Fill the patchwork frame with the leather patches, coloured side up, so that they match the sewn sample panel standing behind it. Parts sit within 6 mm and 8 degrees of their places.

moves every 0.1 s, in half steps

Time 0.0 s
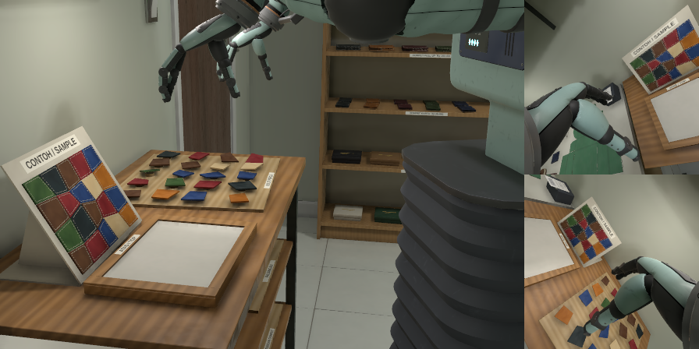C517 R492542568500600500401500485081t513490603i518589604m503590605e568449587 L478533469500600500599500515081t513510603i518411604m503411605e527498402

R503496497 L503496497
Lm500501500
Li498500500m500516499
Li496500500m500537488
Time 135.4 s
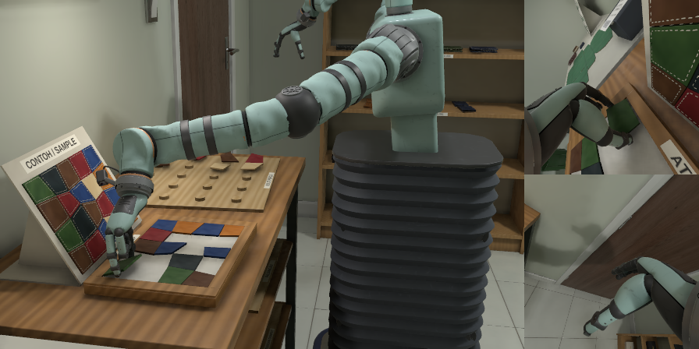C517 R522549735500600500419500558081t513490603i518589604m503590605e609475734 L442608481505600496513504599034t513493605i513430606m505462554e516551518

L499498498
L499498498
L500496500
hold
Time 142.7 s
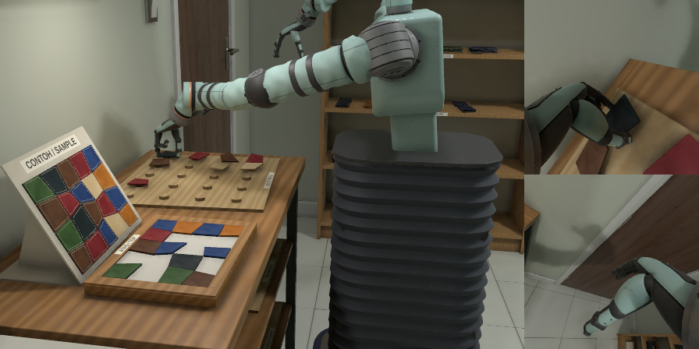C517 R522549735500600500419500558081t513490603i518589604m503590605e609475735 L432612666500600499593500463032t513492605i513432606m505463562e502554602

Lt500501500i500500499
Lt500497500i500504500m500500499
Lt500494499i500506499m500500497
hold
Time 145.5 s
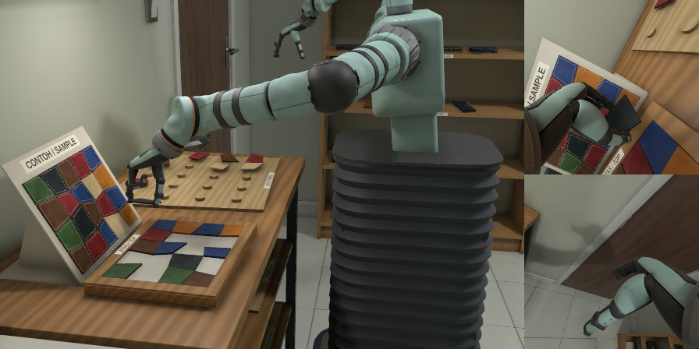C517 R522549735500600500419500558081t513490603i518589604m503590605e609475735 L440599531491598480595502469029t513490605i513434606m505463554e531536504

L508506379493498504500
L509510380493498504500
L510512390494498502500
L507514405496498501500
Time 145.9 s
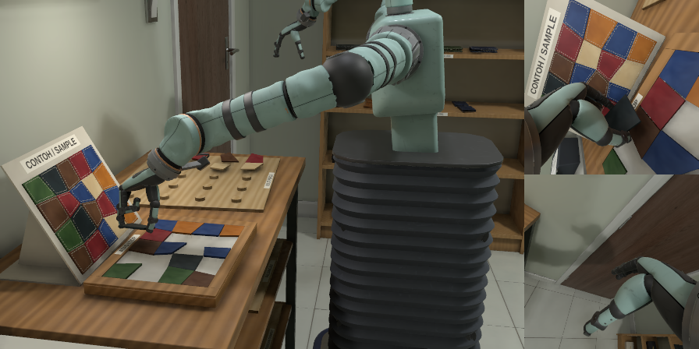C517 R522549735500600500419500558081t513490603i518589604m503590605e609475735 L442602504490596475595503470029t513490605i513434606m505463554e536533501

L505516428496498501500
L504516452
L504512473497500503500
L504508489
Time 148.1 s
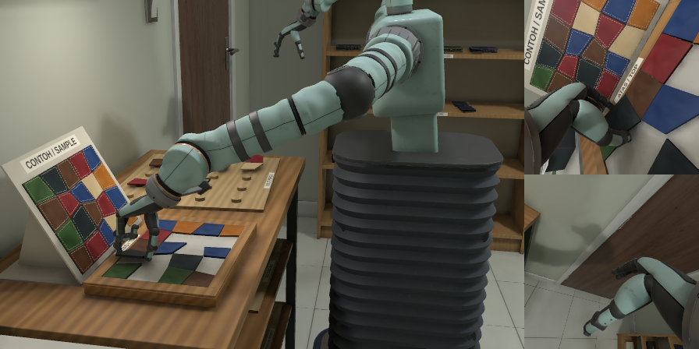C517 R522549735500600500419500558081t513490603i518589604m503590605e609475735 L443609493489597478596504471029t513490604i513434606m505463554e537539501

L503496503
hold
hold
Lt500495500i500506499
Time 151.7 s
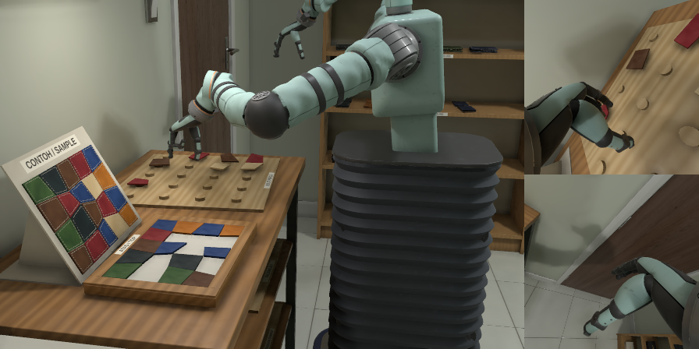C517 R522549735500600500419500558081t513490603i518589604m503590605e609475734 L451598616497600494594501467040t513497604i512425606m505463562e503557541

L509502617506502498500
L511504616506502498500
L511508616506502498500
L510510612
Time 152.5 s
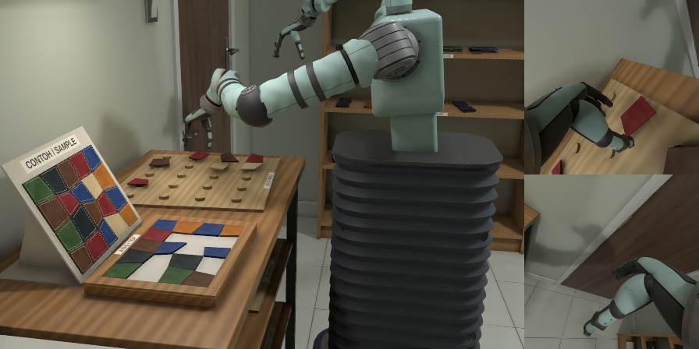C517 R522549735500600500419500558081t513490603i518589604m503590605e609475734 L454603660500600499594500465040t513497604i512425606m505463562e498560580

L502508512
L500504503
hold
L503498497
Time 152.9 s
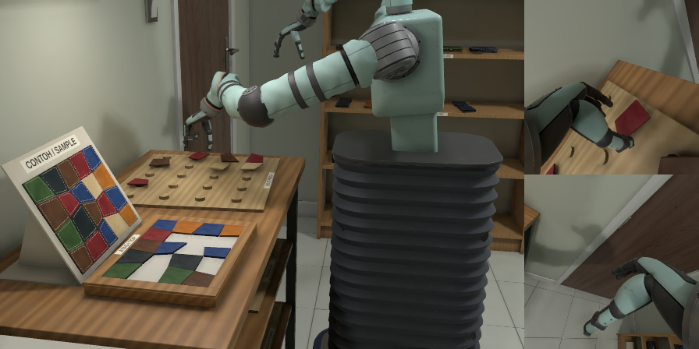C517 R522549735500600500419500558081t513490603i518589604m503590605e609475734 L454605662500600500594500465040t513497604i512425606m505463562e499561582

hold
hold
L500496497
hold
L501504502502500499500t500495500i500503500
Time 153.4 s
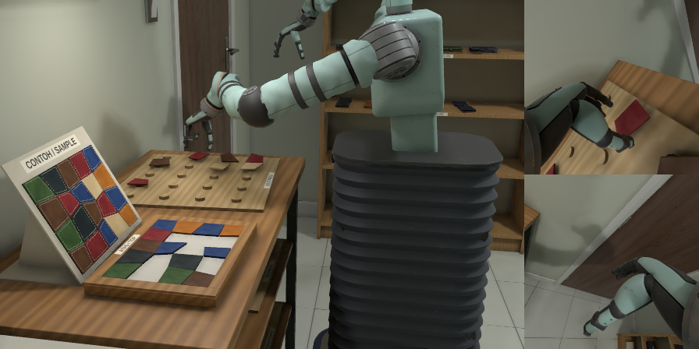C517 R522549735500600500419500558081t513490603i518589604m503590605e609475734 L454605663500600500594500465040t513497604i512425606m505463562e499561582

L505518509
L506524513
L505522509t500496500i500503500
L503516503t500496500i500503500
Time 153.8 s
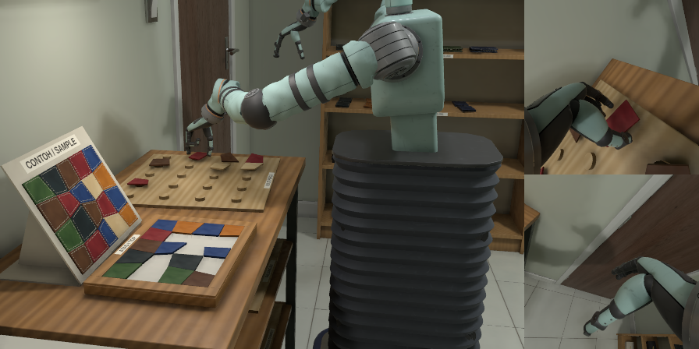C517 R522549735500600500419500558081t513490603i518589604m503590605e609475734 L455611665500600500594500465033t513491604i513429606m505463562e500563585

L503508500t500496500i500504500
Lt500496500i500503500
Lt500496500i500504500
Lt500496500i500505500
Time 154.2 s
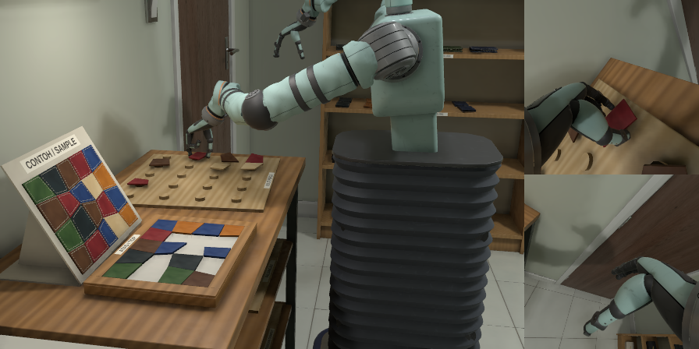C517 R522549735500600500419500558081t513490603i518589604m503590605e609475734 L455612665500600500594500465026t513487604i513433606m505463562e501564586

Lt500496500i500505500
Lt500496500i500506500
Lt500499500i500502500
Lt500495499i501506499m500500499
L501498494t500494499i501507499m500500497
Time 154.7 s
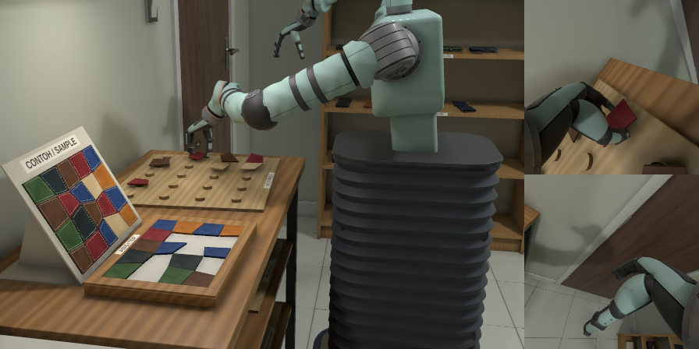C517 R522549735500600500419500558081t513490603i518589604m503590605e609475734 L455612665500600500594500465023t513485604i513437606m505463562e501564586

L502498493t500492499i501508499
Lm500500497
Lm500500497
hold
L502494499m500500497
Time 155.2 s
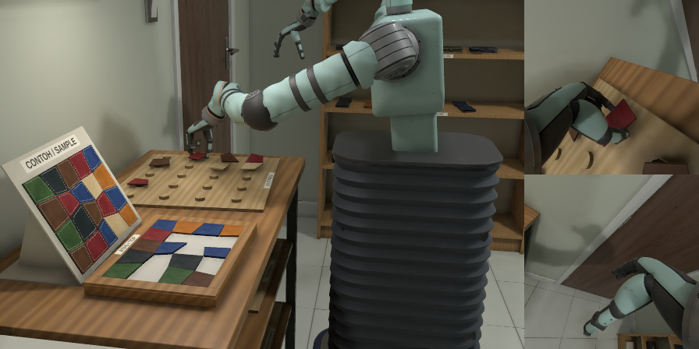C517 R522549735500600500419500558081t513490603i518589604m503590605e609475734 L455612665500600500594500465022t513485604i513437606m505463558e501564585

L500482497
L499468490502498499500
L494462458t501493499m500500498
L488462424503498497500
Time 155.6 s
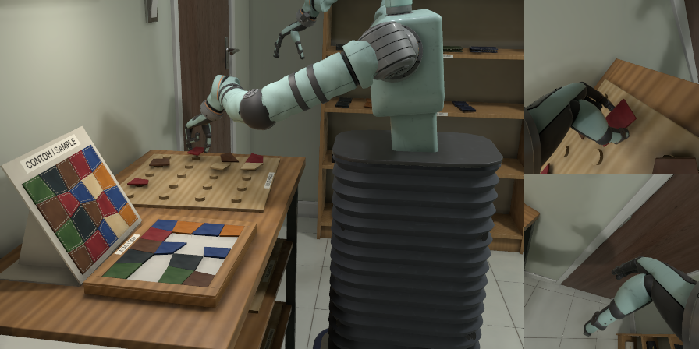C517 R522549735500600500419500558081t513490603i518589604m503590605e609475734 L454607661501600501594500466022t513485604i513437606m505463556e499562581

L485470398503498495500e490490407
L483476384505496493500e496488396
L484480381505496493500
L488484380505496493500
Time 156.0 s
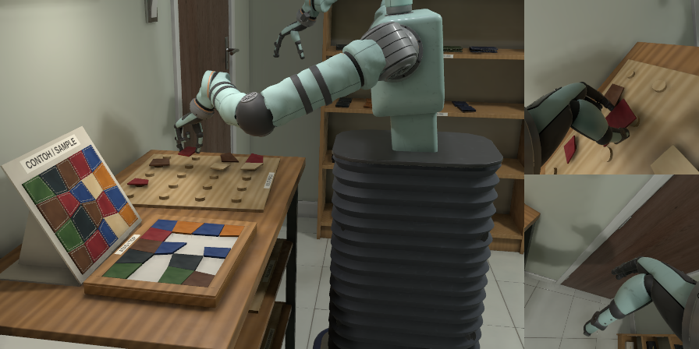C517 R522549735500600500419500558081t513490603i518589604m503590605e609475735 L451601637505600505595497468022t513485604i513437606m505463554e499561558

L491488380505496493500
L492490379505496493500
L497490378505498493500
L499490378503498495500
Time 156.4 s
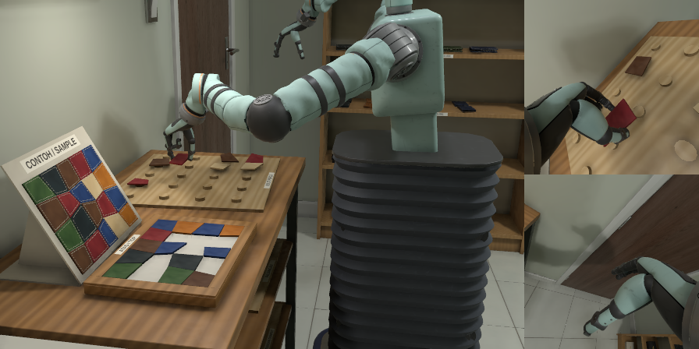C517 R522549735500600500419500558081t513490603i518589604m503590605e609475735 L449599611509599509595494470022t513485604i513437606m505463554e506558535

L501492379503496495500
L504494380505496493500
L506496380505496493500
L509496380505496493500
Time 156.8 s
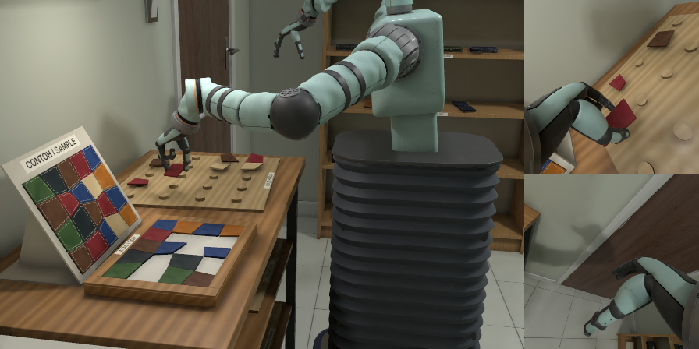C517 R522549735500600500419500558081t513490603i518589604m503590605e609475735 L450598584513598513596491472022t513485604i513437606m505463554e517551517

L513496382505496493500
L516496382505496493500
L519496382505496493500
L520498384505496493500
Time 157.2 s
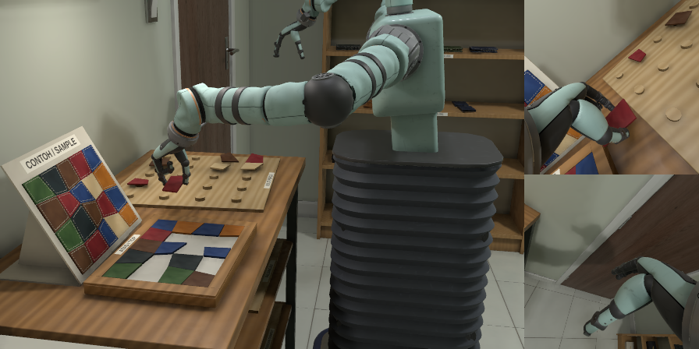C517 R522549735500600500419500558081t513490603i518589604m503590605e609475735 L453598557517597518596488475022t513485604i513437606m505463554e530542505

L524500386503498495500
L529500385503498495500
L532502385505496493500
L533502386505496493500
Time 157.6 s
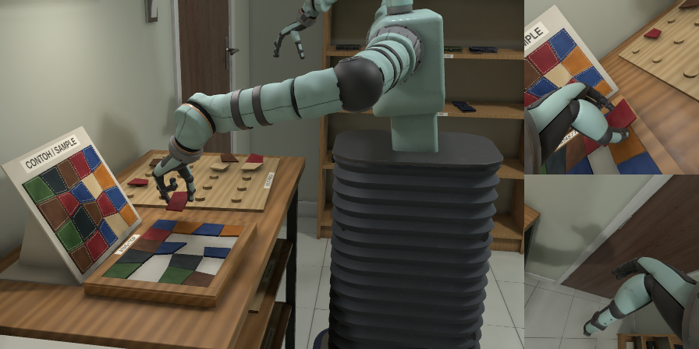C517 R522549735500600500419500558081t513490603i518589604m503590605e609475735 L459599531521595522596485477022t513485604i513437606m505463554e541535499

L536504387505498493500
L540506389505498496500
L541508390505496496500
L542508394505496493500
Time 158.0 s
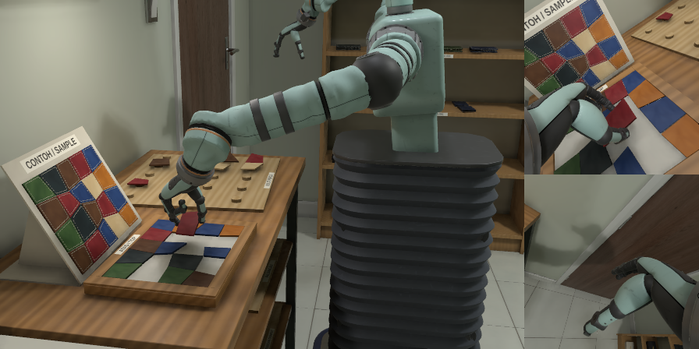C517 R522549735500600500419500558081t513490603i518589604m503590605e609475735 L467600506523593527596482479022t513485604i513437606m505463554e548534497

L541512408503498495500
L535514424502498496500
L526512447502498496500e500532503
L517512467e498530504
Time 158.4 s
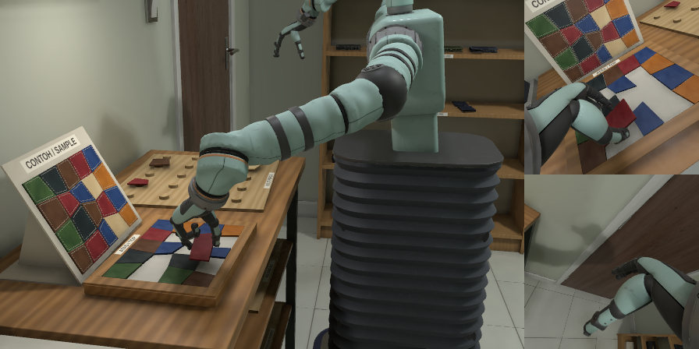C517 R522549735500600500419500558081t513490603i518589604m503590605e608475735 L475603489526592531596480480022t513485604i513437606m505463554e549539497

L510510484
L505506496
hold
hold
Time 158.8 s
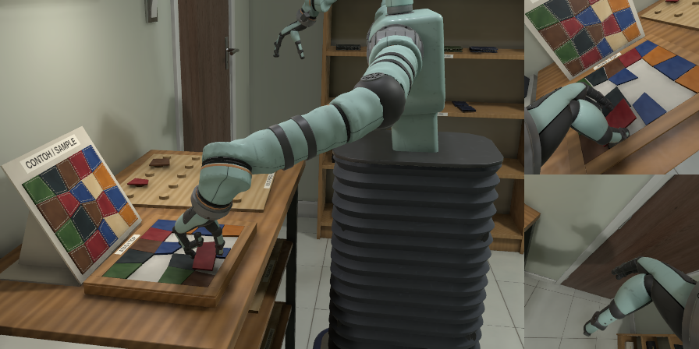C517 R522549735500600500419500558081t513490603i518589604m503590605e608475735 L476606486526592530596479480022t513485604i513437606m505463554e549542497

hold
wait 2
L503496503
hold
L503496503
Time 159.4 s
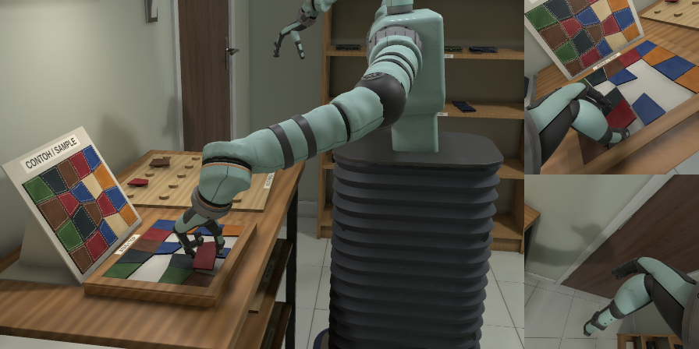C517 R522549735500600500419500558081t513490603i518589604m503590605e608475735 L476606487526592530596479480022t513485604i513437606m505463554e549542497

hold
hold
L507498502498500501500
L513500503497500503500
L510502502497500503500e516508497
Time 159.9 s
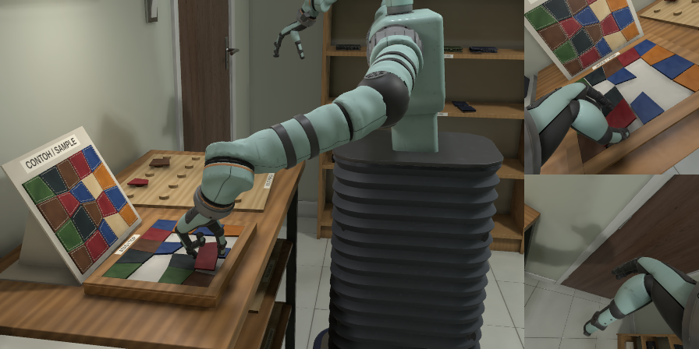C517 R522549735500600500419500558081t513490603i518589604m503590605e608475735 L477606487526592529596480480022t513485604i513437606m505463554e551541497

L504504502e506518501
L498502501
L497498503501500502500
L501498502505500512500
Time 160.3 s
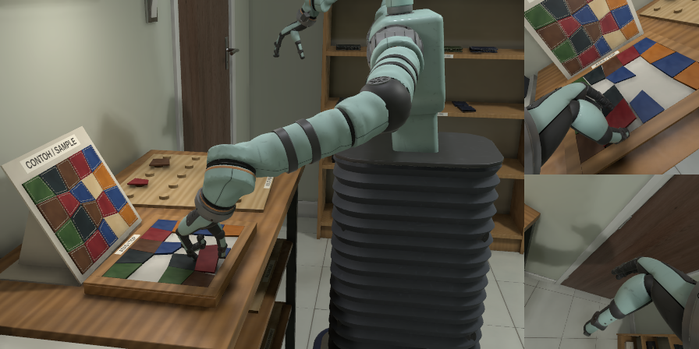C517 R522549735500600500419500558081t513490603i518589604m503590605e608475735 L476607487525592529596480480022t513485604i513437606m505463554e551543497

L506498498510500521500
L507498496507500515500e523528502
L505498496502500506500
hold
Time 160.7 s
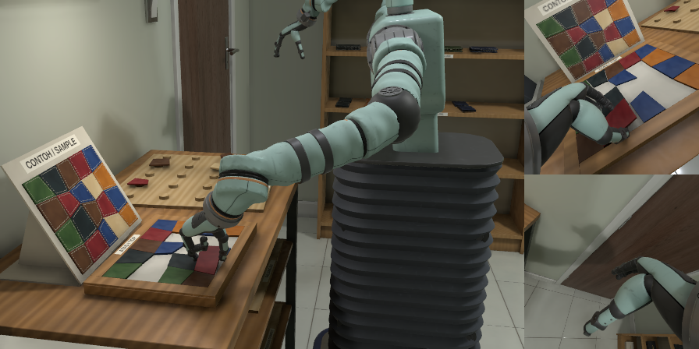C517 R522549735500600500419500558081t513490603i518589604m503590605e609475735 L477608486515593533597491479022t514485604i513437606m505463554e555548497

hold
hold
hold
Lt501495499i500505499
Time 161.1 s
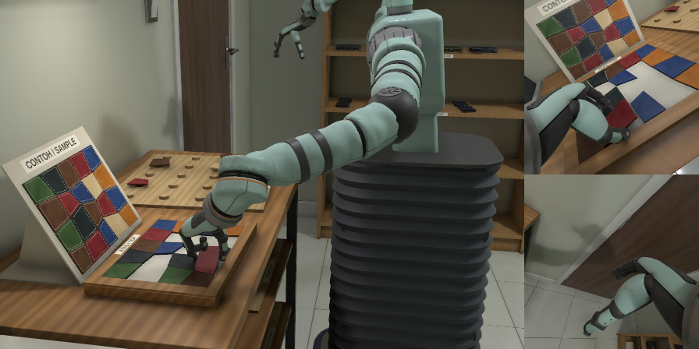C517 R522549735500600500419500558081t513490603i518589604m503590605e608475735 L477608486515593533597491479022t514485604i513437606m505463554e555548497

Lt500498500i500502500
Lt500501500i500499500
hold
Lt500502500i500498500
